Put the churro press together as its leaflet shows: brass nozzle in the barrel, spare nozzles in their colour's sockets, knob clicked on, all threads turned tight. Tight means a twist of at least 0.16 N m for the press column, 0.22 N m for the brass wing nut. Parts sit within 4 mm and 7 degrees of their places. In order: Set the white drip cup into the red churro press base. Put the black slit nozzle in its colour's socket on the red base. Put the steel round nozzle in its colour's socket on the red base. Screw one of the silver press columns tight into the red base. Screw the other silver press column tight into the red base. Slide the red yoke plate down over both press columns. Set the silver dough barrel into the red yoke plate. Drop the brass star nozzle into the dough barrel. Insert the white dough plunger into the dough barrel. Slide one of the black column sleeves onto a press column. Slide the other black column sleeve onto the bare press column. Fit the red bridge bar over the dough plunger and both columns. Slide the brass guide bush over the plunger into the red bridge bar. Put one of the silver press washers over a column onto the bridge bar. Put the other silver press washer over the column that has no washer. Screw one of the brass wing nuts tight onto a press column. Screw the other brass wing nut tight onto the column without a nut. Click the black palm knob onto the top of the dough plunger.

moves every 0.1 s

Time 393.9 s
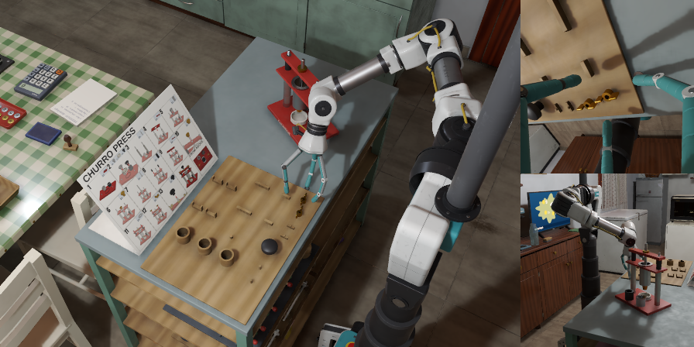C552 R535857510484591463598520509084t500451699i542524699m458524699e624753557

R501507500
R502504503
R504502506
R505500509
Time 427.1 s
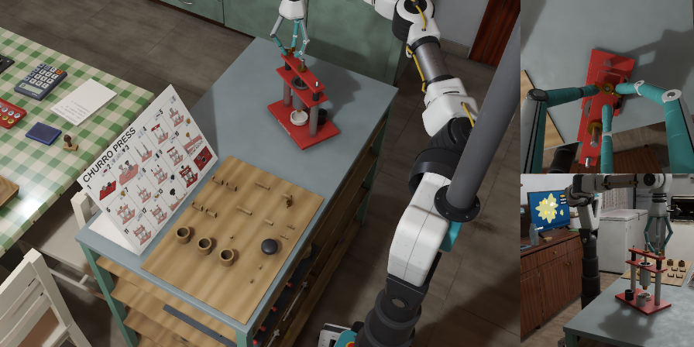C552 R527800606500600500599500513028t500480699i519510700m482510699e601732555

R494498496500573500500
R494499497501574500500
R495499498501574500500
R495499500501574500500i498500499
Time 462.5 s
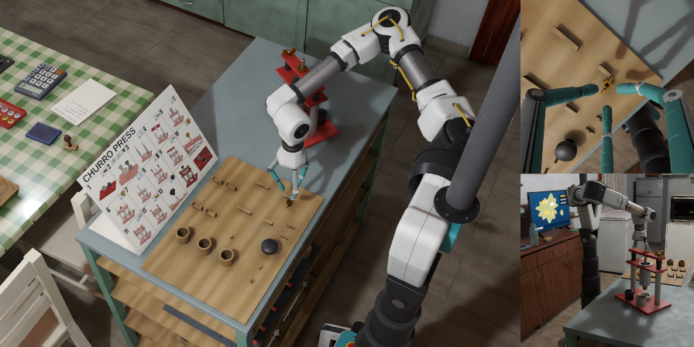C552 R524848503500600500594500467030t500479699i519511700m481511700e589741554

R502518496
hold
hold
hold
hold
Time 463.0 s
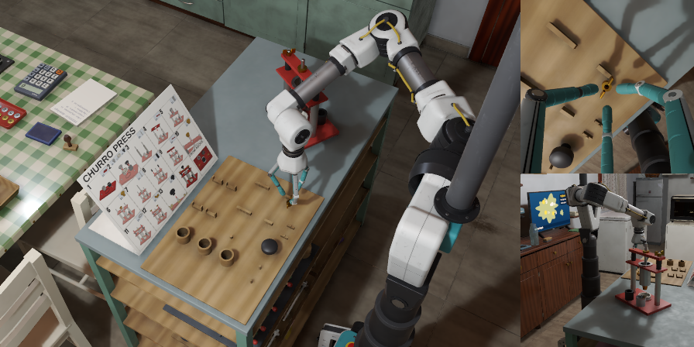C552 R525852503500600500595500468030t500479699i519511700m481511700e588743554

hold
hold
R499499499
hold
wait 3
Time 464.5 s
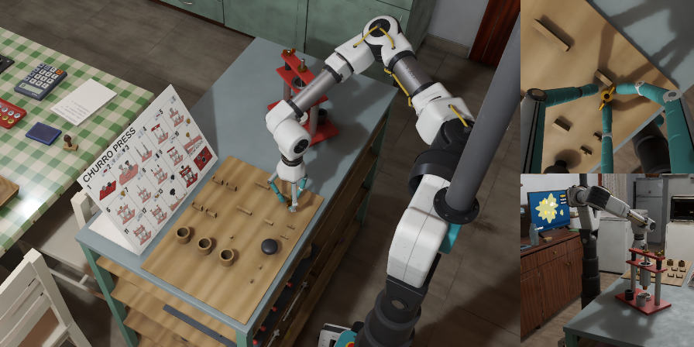C552 R525861503500600500594500466030t500479699i519511700m481511700e585747553

hold
Rt500503500i498499500m502499500
R500499499t500505500i496497500m504498500
Rt500505500i496497500m504498500
Rt500505500i496498500m504497500
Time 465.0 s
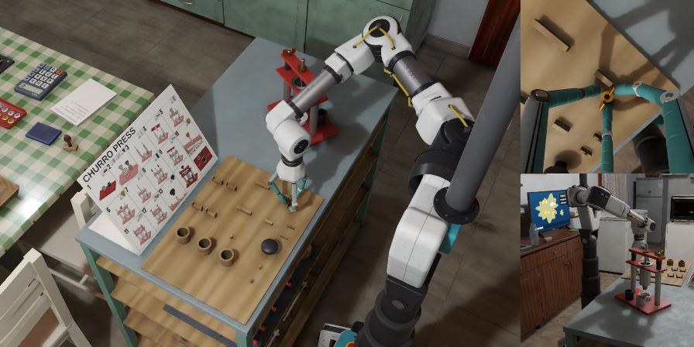C552 R524861503500600500594500466022t500483699i515508700m484509699e585747553

Rt500505500i495498500m504497500
Rt500505500i495498500m504498500
Rt500499500i495497500m505497500
Rt500503499i497497499m503498499
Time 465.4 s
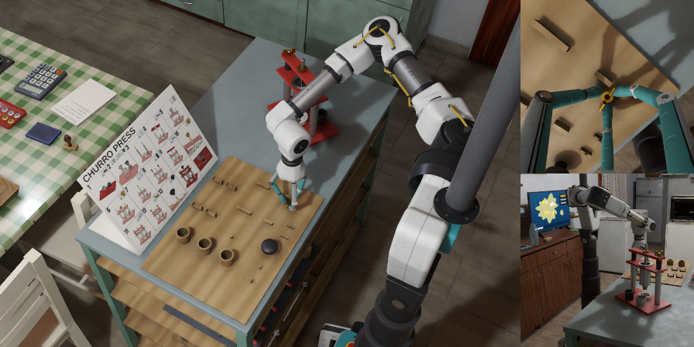C552 R524861503500600500594500466015t500486700i512508700m488508700e585747553

Rt500509497i492494496m508494496
Rt500514495i486492494m513492494
Rt500514495i485491493m515491494
hold
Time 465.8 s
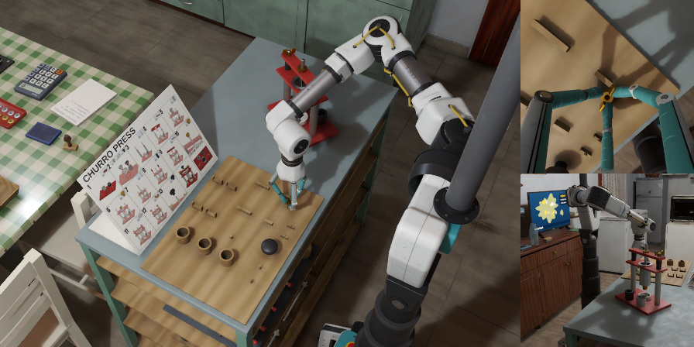C552 R524861504500600500594500466012t500488699i510507699m489507699e585747553

Ri486490494m514490494
hold
hold
R500491498
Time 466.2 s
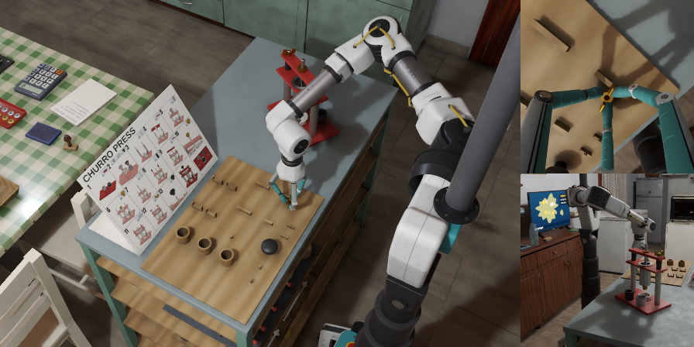C552 R524861503500600500594500466012t500488699i510506699m489507699e585747553

R500482499500498500500
R502471503500489500500
R504465510500478500500i486492494m514489493
R508459522500468500500e534481508
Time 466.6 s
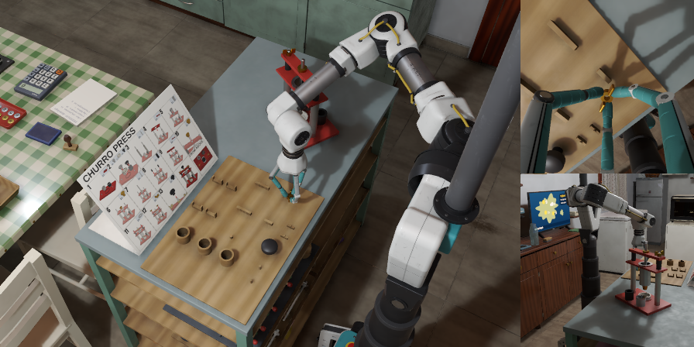C552 R525853505500600500598500480012t500488699i510506699m489507699e588744554

R511455534500463500500e545482509
R514453542500459500500e553482509
R516453546500457500500
R516453547500455500500
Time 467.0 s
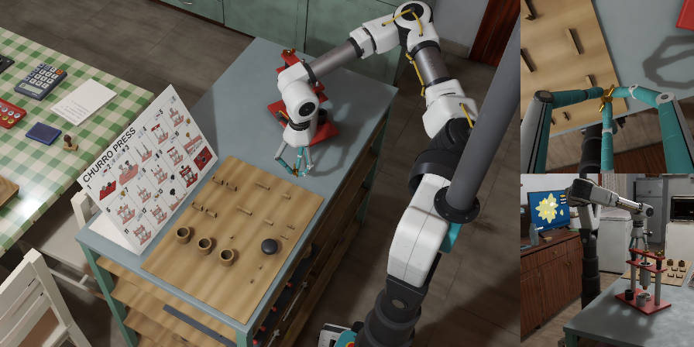C552 R529838519499600500597501525012t500488699i510506699m488507699e603738556

R516453547500454500500
R516453547500453499500
R516453548501453499500
R515453548501454500500i487491495m514488494e536496498
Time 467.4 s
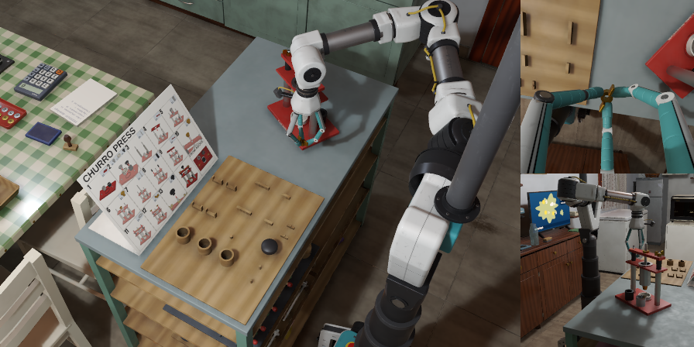C552 R535823535500600500572500569012t500488699i510506699m488507699e618737557

R515454548501454500500e531495497
R515454547500454500500
R516454547500453499500
R516453548500453500500
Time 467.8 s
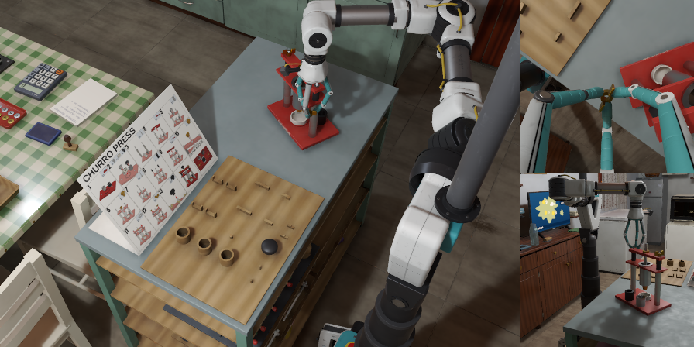C552 R540808551500600499528501596012t500487699i509506699m488507699e628735556

R516453548501453500500
R516453548501454500500
R516456546501454500500
R514468543501457499500
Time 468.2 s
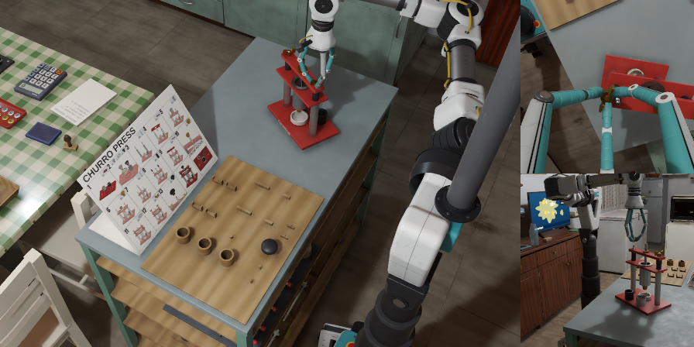C552 R545794567499600499477500597012t500487699i509506699m488506699e632735555

R512483537501461499500e503497499
R509503525501473499500
R505515514
R503516505
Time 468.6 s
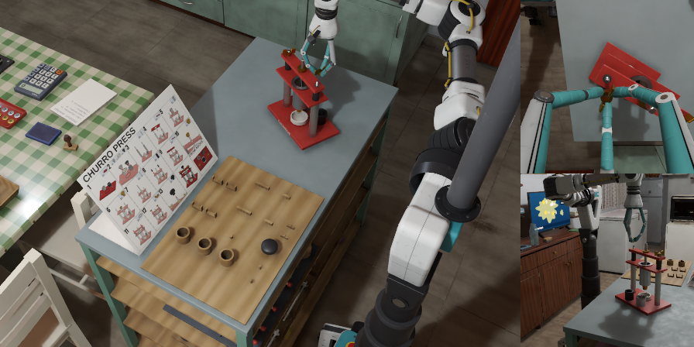C552 R548795576500600500450500587012t500487699i509506699m488506699e633734555

hold
hold
hold
hold
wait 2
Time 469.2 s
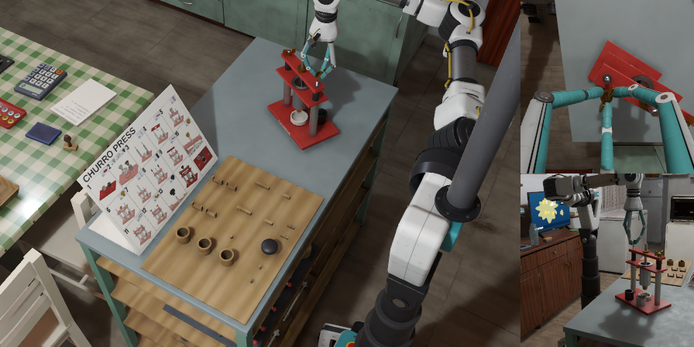C552 R548797576500600500450500587012t500487699i509506699m488506699e633735555

R496499492
R493499487
R492501486
R495501489
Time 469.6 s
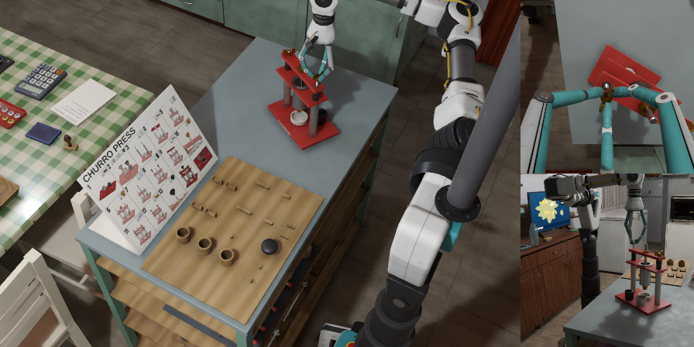C552 R546797573500600500450500587012t500487699i509506699m488506699e632735555

R498501494i488491495m514487493
hold
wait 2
R500500498
R501501497
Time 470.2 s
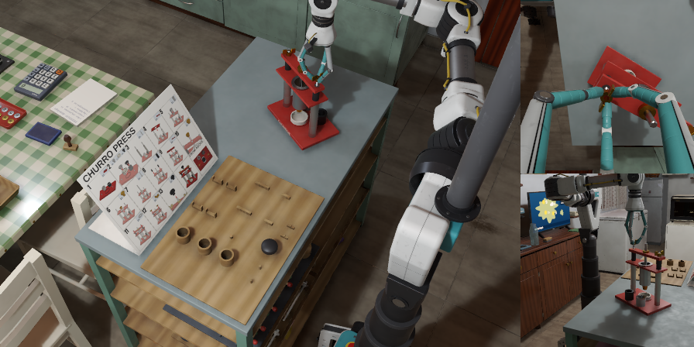C552 R545797573500600500450500587012t500487699i509506699m488506699e632735555

R501503497
R501504498
R500504498
R500504498
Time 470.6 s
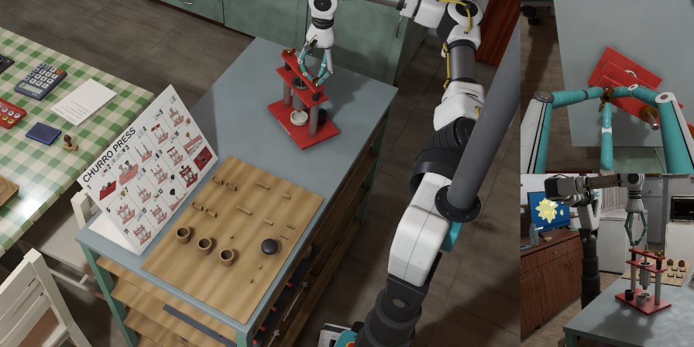C552 R545799572500600500450500587012t500487699i509506699m488506699e632735555

Rt499512496i489491495
R501501498
hold
hold
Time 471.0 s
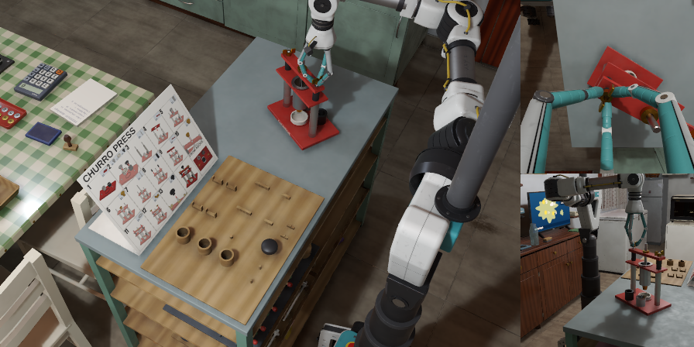C552 R545800572500600500450500587012t500487699i510506699m488506699e632736555

hold
R500500499
R501501499
R501502499
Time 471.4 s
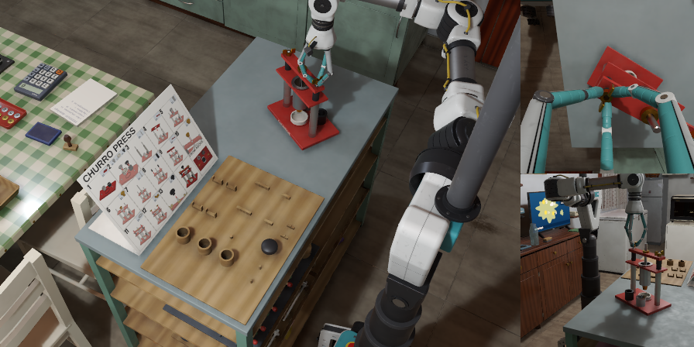C552 R545800573500600500450500587012t500487699i510506699m488506699e632736555

R501502499500503500500
R501502499500522500500
R501500499500544500500e501501500
R501500499500562500500t499513496i489493496
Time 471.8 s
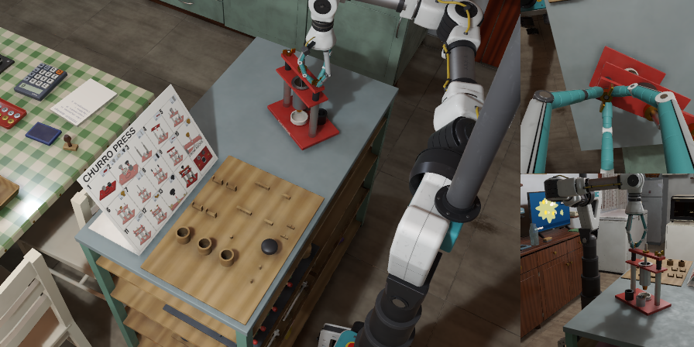C552 R545801573500600500467500595012t500487699i510505699m489507699e632736555

R501500498500569500500
R501500498500572500500e503498499
R501500498500572500500
R500499498500573500500
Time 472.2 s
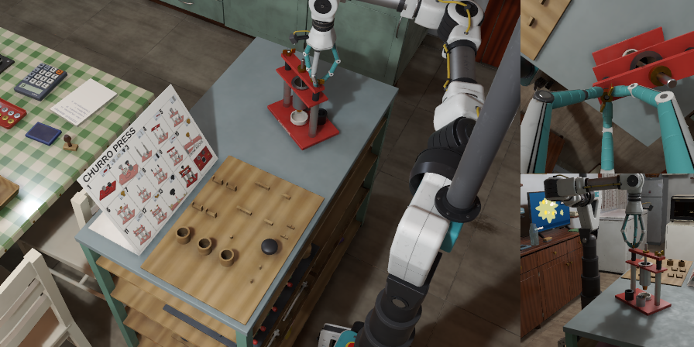C552 R546801573500600499544500590012t500487699i511505699m489507699e633736555

R500499498501573500500
R500499498501573500500t499513496i489494496m512486494
R500499498501573500500e501500500
R500499498500572500500
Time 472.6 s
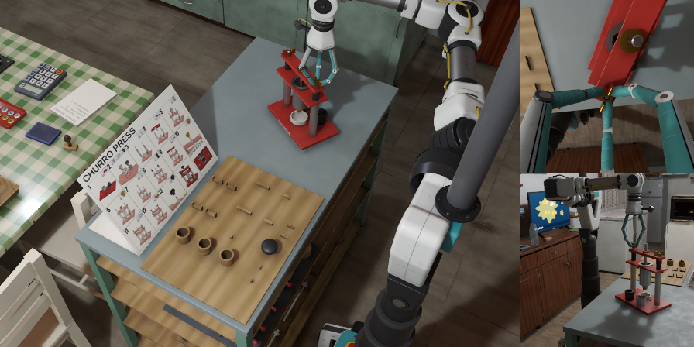C552 R546801573500600500595500530012t500487699i510505699m489507699e633736555

R500499498500572500500
R500499498500573500500e500500500
R500499498500573500500i489495496m512485494
R499499498500573500500
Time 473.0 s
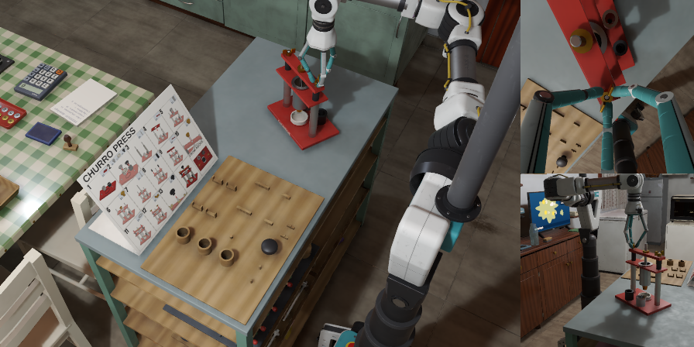C552 R546801573500600500588500452012t500487699i510505699m489507699e633735555

R499499498500573500500e500500500
R500499498500573500500
R500499498500573500500
R500499498500572500500e502497499
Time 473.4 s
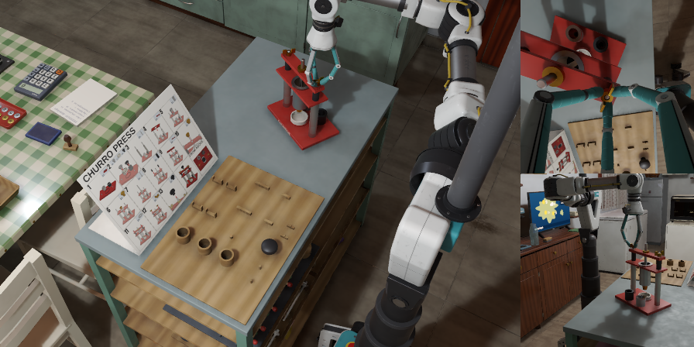C552 R546801573500600500525500403012t500487699i510506699m489507699e633735555

R499499499500572500500
R499499499500572500500
R500499499500573500500
R500499499500573500500
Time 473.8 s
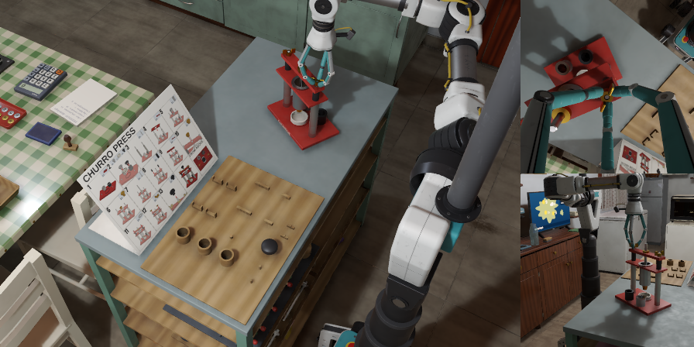C552 R546801573500600500448500415012t500487699i511506699m489507699e633734555

R500499499500573500500i488495495m511485494e501500500
R500499499500573500500
R500499499500569500500t500510497i491496497m509489496
R500499499500550500500t500503499i497499499m503496499
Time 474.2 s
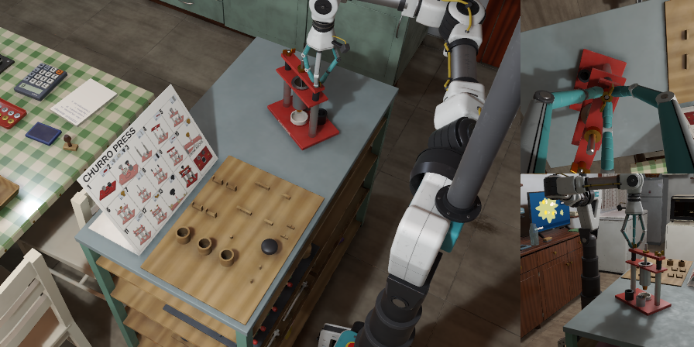C552 R546801572500600500402500479012t500487699i511505699m489507699e633734555

R500499499500529500500t500499500i501500500m500501500
Rt500499500i501501500m499500500
Rt500499500i501502500m498500500
Rt500498500i501502500m497500500
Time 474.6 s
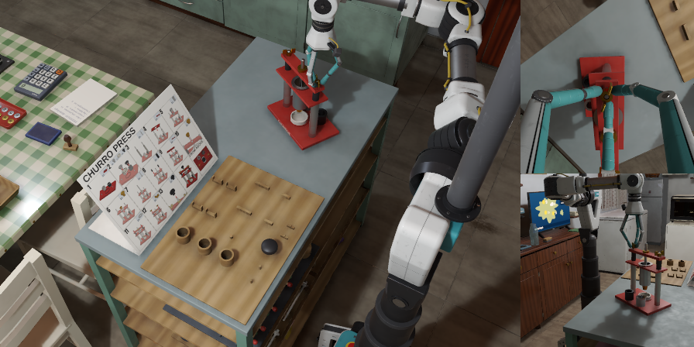C552 R545801573500600500400500504016t500485700i513506699m489509699e633734555

Rt500495500i505503500m493502500
Rt500495500m492502500
Rt500497500i503502500m493502500
Rm498500500
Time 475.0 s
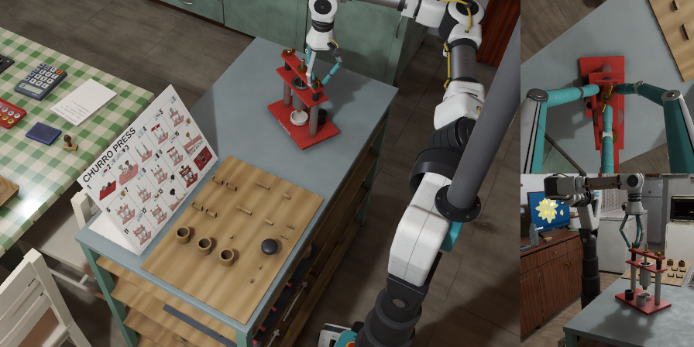C552 R545802573500600500400500504029t500479700i517509699m481511699e633734555

R501498498
R501493498m501499500
R500488499500496500500
R497483501500476500500m501499500
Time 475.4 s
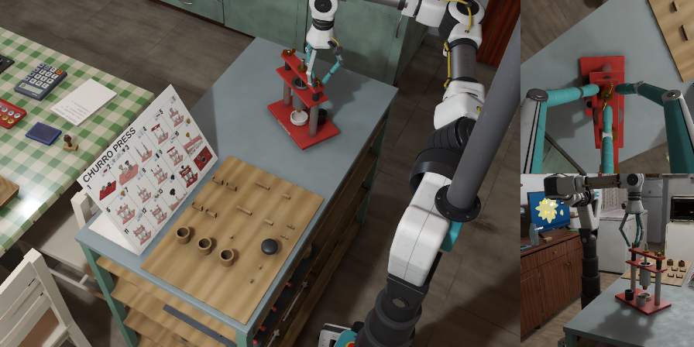C552 R546800573500600500400500502029t500479700i517510700m481511699e633734555

R493482503500453500500m501499500e492493500
R492486501500435500500e492493500
R494492498500428500500e495496500
R497496494501425500500e498499500
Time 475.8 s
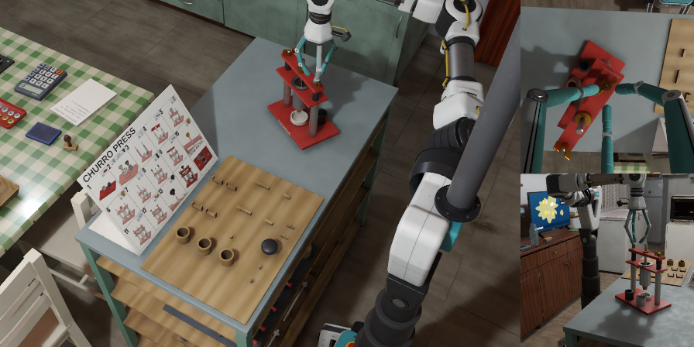C552 R543796574500600499421500438028t500479700i517510700m482510699e630732555

R500498493501424500500
R501498492501424500500
R502498492500424500500
R503499493500424500500
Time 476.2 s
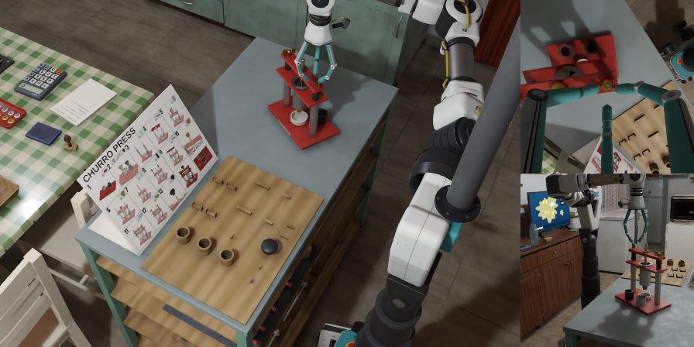C552 R543796572500600500495500400028t500479700i517510700m482510699e630732555

R504499493500424500500e505504500
R506499494500424500500e508502499
R506498495500424500500
R507498496500424500500
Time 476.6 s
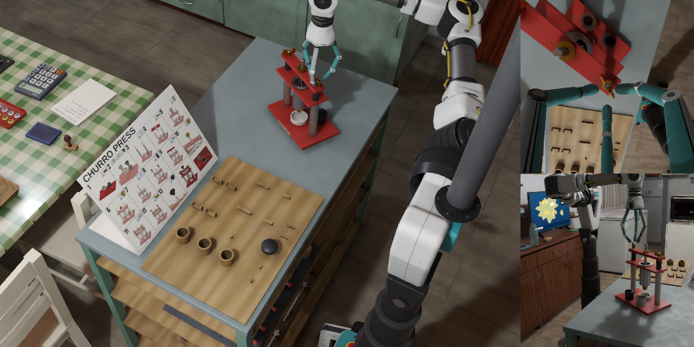C552 R545796570500600500571500430028t500479700i517510700m482510699e632733555

R507499498500424500500
R507499499500424500500
R506499501500424500500e508503499
R506498502500424500500
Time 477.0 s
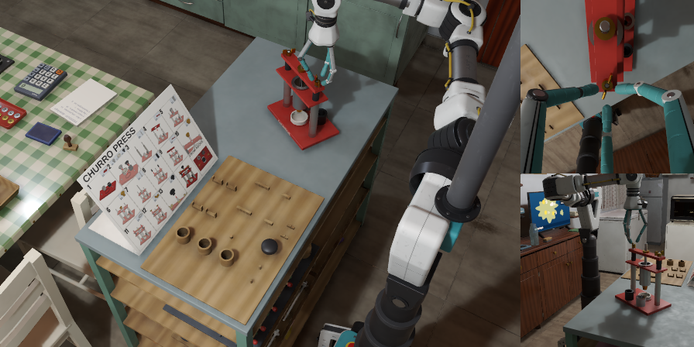C552 R547796571500600500600500508028t500479700i517510700m482510699e634735555

R504498503500424500500
R504499504500424500500
R503499504500424500500
R501498505500424500500e501501500
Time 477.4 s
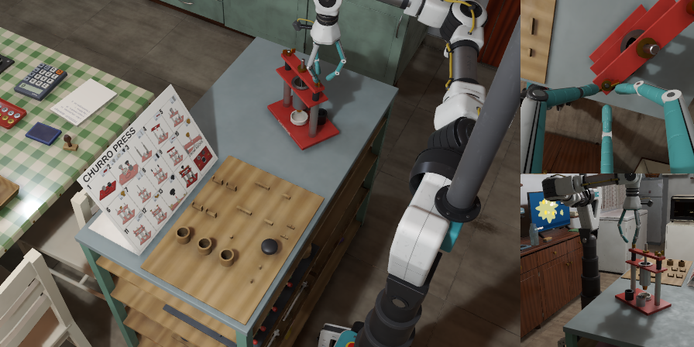C552 R548796572500600500560500580028t500479700i517510700m482510699e634735554

R500498504500424500500
R498498504500424500500
R497499504500428500500
R498499502500447500500
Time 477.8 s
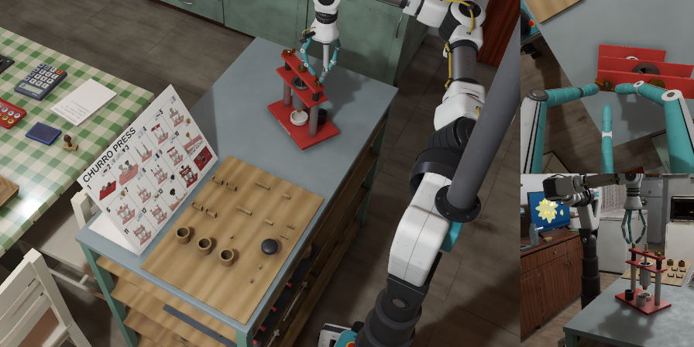C552 R548796574500600500482500598028t500479700i517510700m482510699e634735555

hold
hold
hold
R500499498500499500500
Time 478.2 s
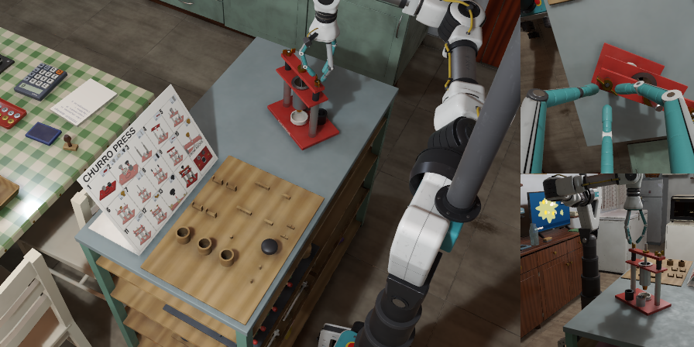C552 R547796575500600500466500594028t500479700i517510700m482510699e633736555

hold
hold
hold
R500506499500495500500
R500512499500493500500
